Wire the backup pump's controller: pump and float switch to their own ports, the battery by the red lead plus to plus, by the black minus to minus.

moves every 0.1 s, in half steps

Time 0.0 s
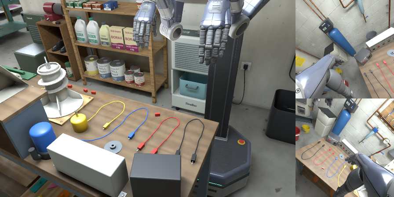C535 R498581479500600500465500406096t515488623i521606624m504606625r487607622l472604602e525593541 L539566407500600500535500594096t515512623i521394624m504394625r487393622l472396602e580569476

R503498503 L504498501
B502496503
B506485509
R500500500 B511470517
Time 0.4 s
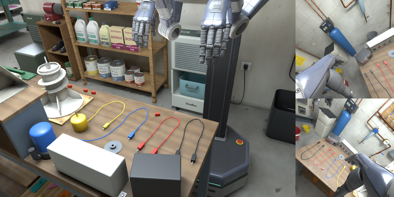C535 R496580477500600500467500406096t515488623i521606624m504606625r487607622l472604602e521593540 L539565406500600500533500594096t515512623i521394624m504394625r487393622l472396602e578569476

R492504500 L490502501 B515459523
B518454527
B519454527
B516459523
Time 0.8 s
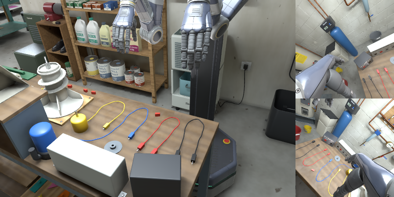C535 R478581470501600500474500404096t515488623i521606624m504606625r487607622l472604602e500593534 L526566402501600500526500596096t515512623i521394624m504394625r487393622l472396602e561569474

B512470517
B506484510
hold
hold
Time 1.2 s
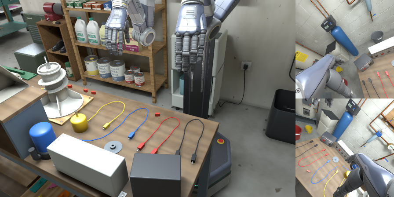C535 R471581465501600500477500403096t515488623i521606624m504606625r487607622l472604602e491593530 L522566399500600500523500597096t515512623i521394624m504394625r487393622l472396602e554569473

hold
L496500501
hold
hold
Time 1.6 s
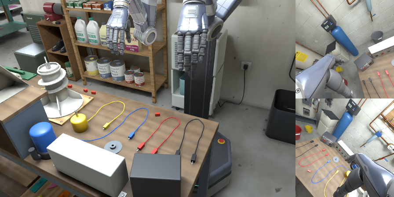C535 R472581466500600500477500403096t515488623i521606624m504606625r487607622l472604602e491593530 L522566400500600500523500597096t515512623i521394624m504394625r487393622l472396602e554569473

hold
hold
hold
hold
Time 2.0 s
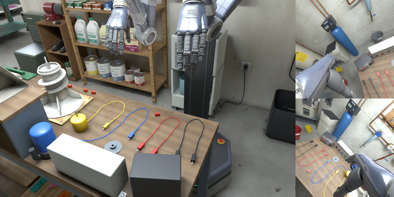C535 R472581466500600500477500403096t515488623i521606624m504606625r487607622l472604602e491593530 L523566400500600500523500597096t515512623i521394624m504394625r487393622l472396602e554569473

R501502502e498502501 L501502502
R498512501e498512501 L500512500e499512498
R501526502e497526500 L501526502e499526498
R504538502e503538498 L504538502e500538500
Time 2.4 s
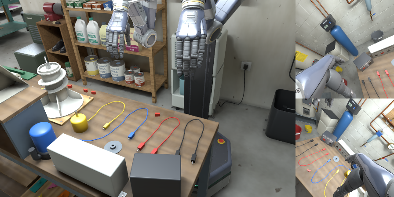C535 R472585466500600500477500403096t515488623i521606624m504606625r487607622l472604602e491596530 L522570400500600500523500597096t515512623i521394624m504394625r487393622l472396602e554572473

R504548502e525546493 L504546502e503544500
R504550502e533546490 L504548502e504546502
R504546502e522544493 L503544500e503544500
R502540503e504540499 L501540502e500540500
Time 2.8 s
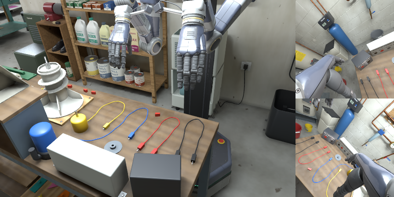C535 R472596466500600500477500403096t515488623i521606624m504606625r487607622l472604602e497606529 L522581400500600500523500597096t515512623i521394624m504394625r487393622l472396602e555582474

R501538502e497540500 L501538502e500538500
R501538502e496540501 L502536503e499538498
R502538503e492540503 L502536503e499538498
R502538503e492540503 L503538500e499540498
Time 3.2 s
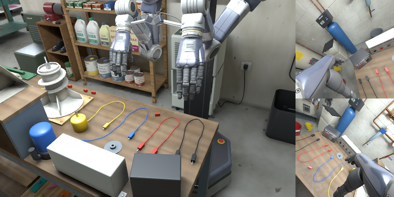C535 R472605466500600500477500403096t515488623i521606624m504606625r487607622l472604602e497615529 L522590400500600500523500597096t515512623i521394624m504394625r487393622l472396602e555591474

R504538502e492540503 L503538500e499540498
R503538500e496540501 L504538502e499540498
R501538502e494538502 L502536503e499538498
R502532503e472536509 L501530502e498534497
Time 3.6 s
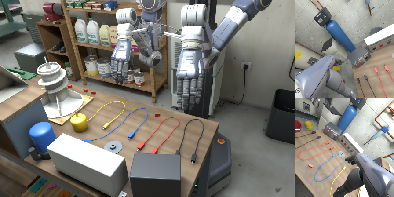C535 R472614466500600500477500403096t515488623i521606624m504606625r487607622l472604602e496624529 L522598400500600500523500597096t515512623i521394624m504394625r487393622l472396602e554600474

R502518503e459524512 L501518502e494524495
Re476508506
hold
hold
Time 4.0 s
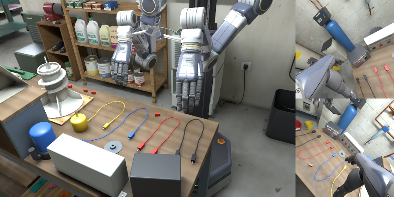C535 R472615466500600500477500403096t515488623i521606624m504606625r487607622l472604602e491627531 L522600400500600500523500597096t515512623i521394624m504394625r487393622l472396602e554603473

hold
hold
hold
Ri498500500m500487500r500495501
Ri496500500m500461491r500472499l501485506
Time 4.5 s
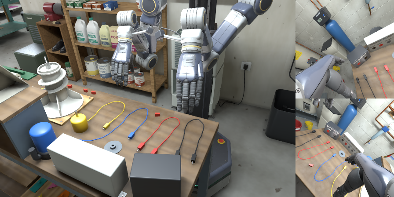C535 R472615466500600500477500403096t515488623i521606624m504603625r487606622l472604602e491627531 L522600400500600500523500597096t515512623i521394624m504394625r487393622l472396602e554603473

Ri495500500m501444468r501440477l505454502
Rm502454454r502442452l507437477
Ri498500500m502478461r505468448l506454454
Rl504483460
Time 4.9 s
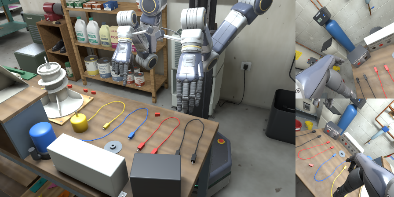C535 R472615466500600500477500403072t515488623i516604624m506544581r490540578l478539582e491627531 L522600400500600500523500597096t515512623i521394624m504394625r487393622l472396602e554603473

Rm500499493r500500489l501499481
Rm500500498l500501494
R504502495t500506501i500494501r500500499l501500496
R506506478t500512501i500489501e499502488
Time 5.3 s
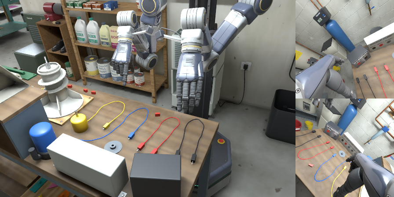C535 R472615465500600500477500403070t515489623i515604624m506544575r490540567l478539561e491627530 L522600400500600500523500597096t515512623i521394624m504394625r487393622l472396602e554603473

R507512464501492504500t500513501i500488501e492500486
R508514458501476512500t500513500i500487500
R508514458501464517500t500512500i500487500
R508516455499458518500t500513500i500487500
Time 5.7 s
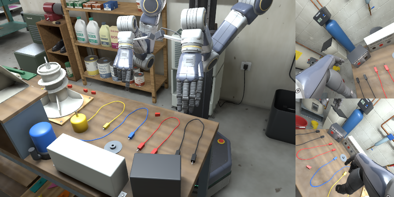C535 R473618456493600501493500400044t515506624i516586625m506544575r490540566l479539560e486626529 L522600400500600500523500597096t515512623i521394624m504394625r487393622l472396602e554603473

R510518451498454520500t500513500i500488500 L504498502
R510518451496454521500t500510500i500490500m500500499r500500499l500500499
R512516453496454521500t500499500i500499500m500500499r500500499l500501500
R512516453493454521500t500501500i500499500m500499500r500500501
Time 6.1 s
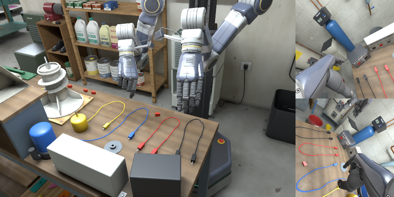C535 R474622445478597494528501404026t515518624i516574625m506544574r490540565l479539559e478624528 L522600400500600500523500597096t515512623i521394624m504394625r487393622l472396602e554603473

R510518454490454520500t501513498i501485497m500500499r500500499l500500499e470488501
R510518454489454519500t500501500i500499500m500500501r500500501l500499500
R508522458488454517500t499499500
R507534469485454514500t499495501m500500501r500500501
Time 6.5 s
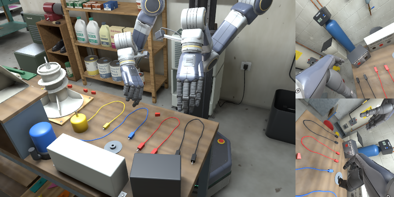C535 R476627434469592477560501420022t515520624i516572625m506543574r490540566l479539560e472622527 L522600400500600500523500597096t515512623i521394624m504394625r487393622l472396602e554603473

R503546485485454514500l500501500
R502550496483454514500
R503550500481456512500
R501548502485462509500e505496529
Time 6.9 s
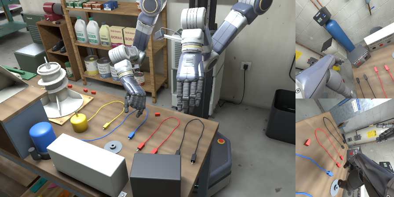C535 R476638431472585456584499445025t515519625i516574625m506543575r490540566l478539560e478623534 L522600400500600500523500597096t515512623i521394624m504394625r487393622l472396602e554603473

R500544503489470509500e487490525
R498538504e495494516
R501528504498496501500
R504514502
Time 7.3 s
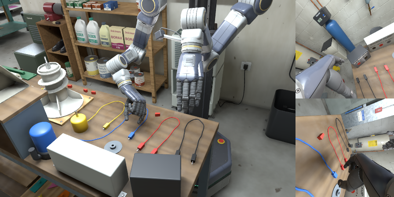C535 R476646431476582448590500457025t515519625i516574625m506543575r490540566l478539560e477622538 L522600400500600500523500597096t515512623i521394624m504394625r487393622l472396602e554603473

hold
hold
hold
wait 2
R502496503
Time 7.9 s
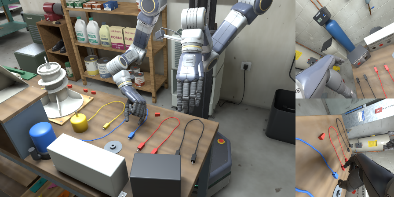C535 R476647430476582448590500457025t515519625i516574625m506543575r490540566l478539560e478622538 L522600400500600500523500597096t515512623i521394624m504394625r487393622l472396602e554603473

hold
hold
R500514490500502500500t500504500i499498500
R494530476500504500500t500507500i499496500
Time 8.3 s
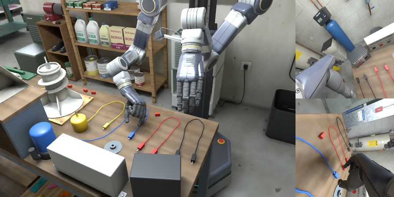C535 R475649429475582448590500456023t515521625i515573625m506543574r490540566l478539560e478622537 L522600400500600500523500597096t515512623i521394624m504394625r487393622l472396602e554603473

R492542473500504500500i500496500
R494546476500504500500t500506500i500495500
R497536487t500505500i500495500
R499522496t500505500i500495500
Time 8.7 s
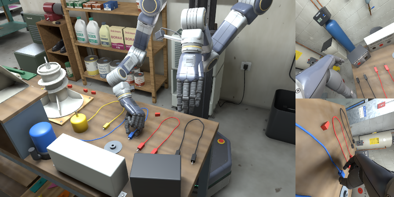C535 R474658424474582449589500454012t515528625i515568625m506543574r490540566l478539560e478623534 L522600400500600500523500597096t515512623i521394624m504394625r487393622l472396602e554603473

R503510500t500505500i500495500
Rt500505500i500495500
R501500502t500505500i500495500
Rt500505500i501495500
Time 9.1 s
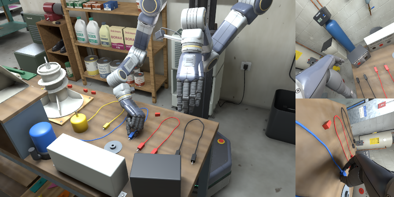C535 R474659424474582449589500454004t515534625i515562626m506543574r490540566l478539560e478623534 L522600400500600500523500597096t515512623i521394624m504394625r487393622l472396602e554603473

Rt500506500i501495500
Rt501504499i501496499r500500499
Rt501510496i501490496m500500497r500500497l501500498
R501498502t502515494i502485494
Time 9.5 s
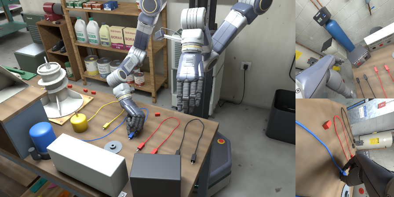C535 R474659424474582449589500454002t515535625i516560625m506544573r490540565l479539558e478623534 L522600400500600500523500597096t515512623i521394624m504394625r487393622l472396602e554603473

R501490502t501510496i501491497m500500497r500500497l501500497
R503478500t501508497i501494498m500500497r500500497
R503466500m500500497r500500497l500500498
R502458503m500500497r500500497l500500498
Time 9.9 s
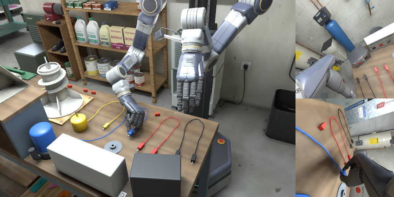C535 R474654424474582449589500454002t515536624i516561625m506544569r490540561l479540556e477623533 L522600400500600500523500597096t515512623i521394624m504394625r487393622l472396602e554603473

R502464503t501507498i501493498m500500497r500500497l500500498
R501472502
R503484500m500500497r500501498l500501498
hold
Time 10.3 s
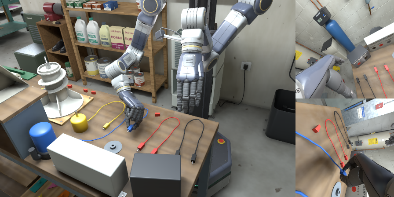C535 R474649424474582449589500454002t515535624i516561625m507544566r490540558l479540553e475622533 L522600400500600500523500597096t515512623i521394624m504394625r487393622l472396602e554603473

hold
R487498490500500503500m500501498r499501499l500501499
R472496477502500506500
R458496462507500512500
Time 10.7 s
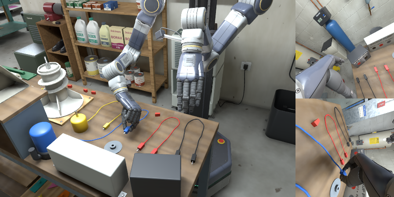C535 R469649421471582451589504454003t515535624i516561625m507545564r490541557l478541552e470620530 L522600400500600500523500597096t515512623i521394624m504394625r487393622l472396602e554603473

R446494451512502519500t500508498i501492498r500501499
R437492442513502523500t501510497i502490497l500500499
R435492439512502526500t501511496i502488496m500500499r500501499
R443492446511502524500t501513496i502487496r500501499
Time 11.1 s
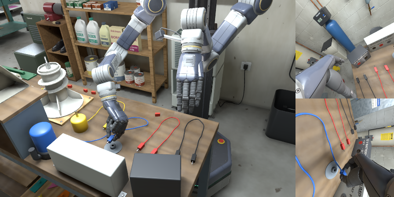C535 R456648409458581459586521455002t515536624i516561625m507545563r490542557l478541551e455611515 L522600400500600500523500597096t515512623i521394624m504394625r487393622l472396602e554603473

R451494457509502518500t501514495i502485495
R462498471506500511500t502516494i503484494
R475500484501500504500t501513495i502486495
R488500494t501511497i501488496
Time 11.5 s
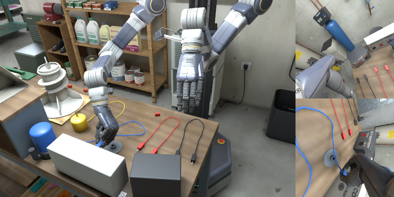C535 R446647402451579463584531455002t515536624i516560625m507545563r490543556l478541551e450604506 L522600400500600500523500597096t515512623i521394624m504394625r487393622l472396602e554603473

Rt501506499i500493498
hold
hold
R491502505t501508498m500500501
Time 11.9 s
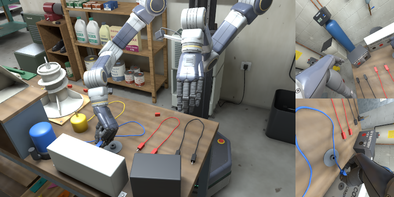C535 R446647402451579463584531455003t515535625i515561625m507545563r490543556l478541551e450604506 L522600400500600500523500597096t515512623i521394624m504394625r487393622l472396602e554603473

R479506509
R472508509
R471508505500498500500e492490499
R478504497
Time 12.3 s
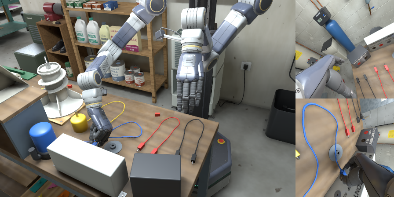C535 R439650403451579462584531456003t515535625i515561625m507545563r490543556l478541551e449604507 L522600400500600500523500597096t515512623i521394624m504394625r487393622l472396602e554603473

R487500493
R495498491
R498498494
R498498494
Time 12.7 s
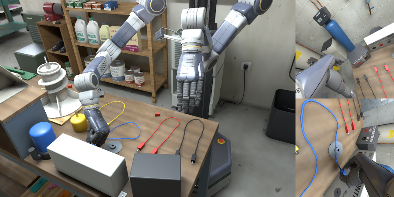C535 R438650401451579462584531456003t515535625i515561625m507545563r490543556l478541551e448602505 L522600400500600500523500597096t515512623i521394624m504394625r487393622l472396602e554603473

R498498494
R498496494
R498496494
hold
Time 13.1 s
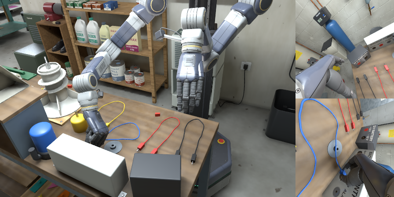C535 R437650399452579462584531456003t516535625i515561625m507545563r490543556l478541551e448602503 L522600400500600500523500597096t515512623i521394624m504394625r487393622l472396602e554603473

Rt499509497i501491497
Rt499511496i502489496
Rt499512496i502488496m500500499
Rt500516494i503483494
R493498498494500489500t501526489i505475489m499500500
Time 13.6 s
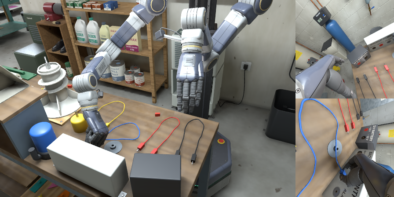C535 R437650399452579462584531456002t516536624i516560625m507545563r490543556l478541551e448601503 L522600400500600500523500597096t515512623i521394624m504394625r487393622l472396602e554603473

R486496495487500477500t501529487i505472487
R482496496483500472500
R482496496482500471500i505471486
R484498495481502472500i505471486m501500500
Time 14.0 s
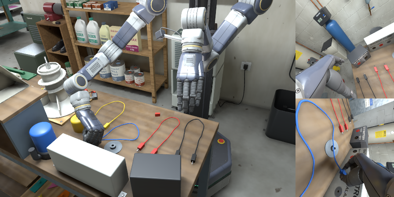C535 R435649399468583454589509455001t516537624i517560625m506545563r490543556l478541551e450604504 L522600400500600500523500597096t515512623i521394624m504394625r487393622l472396602e554603473

R486500495481502472500
R485500494481500469500
R485500494482502471500
R488498494488502484500
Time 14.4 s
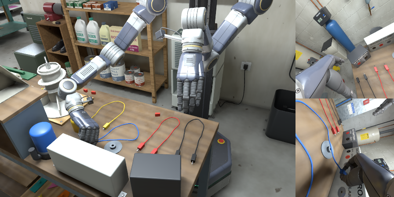C535 R435650398488581443588482455000t516537624i516561625m507545563r490543556l478541551e452606503 L523600400500600500523500597096t515512623i521394624m504394625r487393622l472396602e554603473

hold
hold
R499498498498502501500t501521492i503478491
R505498504498500501500t500507498i501492498
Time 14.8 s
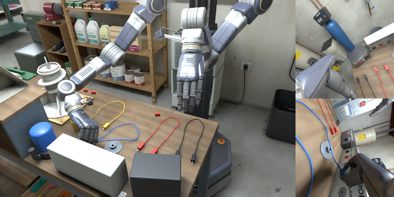C535 R435650398489581442587480456001t516537624i516561625m507545563r490543556l478541551e453606503 L522600400500600500523500597096t515512623i521394624m504394625r487393622l472396602e554603473

R505496504t500499500i501501500
R505494504t501499500i501502500
R508484507t500498500i500503500
R510472513t500497500i500504500e489496516
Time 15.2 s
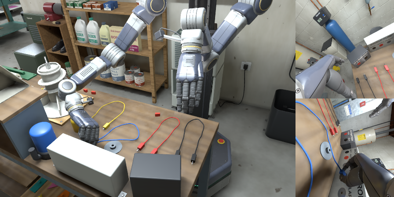C535 R435649399489580441587480456005t516534624i516563625m507545563r490543556l478541551e453607504 L522600399500600500523500597096t515512623i521394624m504394625r487393622l472396602e554603473

R514458527502500503500t499485499i499512500m500499505r500500503l500499501e490500533
R517450545504502505500t499485500i499509500m500498507r500499504l501498505
R523462568505502509500t499489500i499506500m499499507r500498507l501499504
R528476588506504511500t500496500m499500506
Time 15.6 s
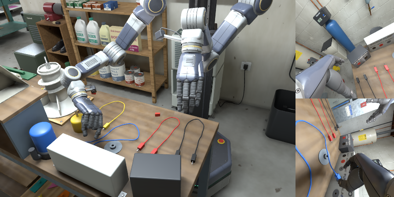C535 R438640409485581443588485455023t515520624i515573625m507543570r490542561l478540555e453610515 L522600400500600500523500597096t515512623i521394624m504394625r487393622l472396602e554603473

R531488598506504511500r500500503l500500502e543534578
R530498601506502511500r500500502e552534573
R529504602506502511500m500500501r500500502l500500502e566534565
R528510598507504509500m500500501
